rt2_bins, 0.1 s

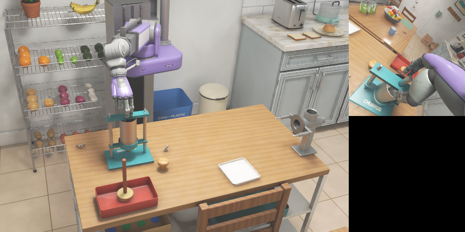R 631 -306 243, 2 2 -100, 99 -14 2, 45, tips 15 17 122, 23 77 123, 6 77 123, -9 32 75, -18 32 67. Base. Camera 1796 -728 1039, -73 40 -55, 45 89 5

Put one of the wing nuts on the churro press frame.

0 128 129 142 128 128 128 135 128 128 128 128 128 128 128 128 128 128 128 128 128 129 129 128 128 128
